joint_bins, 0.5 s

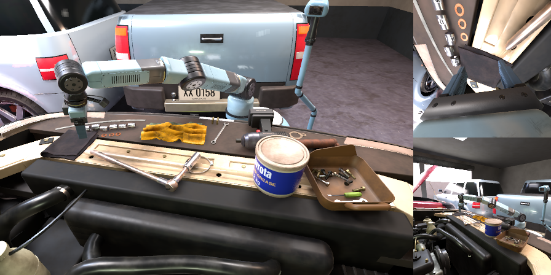R joints -22 61 -49 30 25 92 13, 1043 109 92, 9 -28 -96, 25 94 -25, 72. Camera 1042 972 562, -44 -68 -59, -84 55 -1

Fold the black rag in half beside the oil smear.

140 133 137 118 149 138 193 195
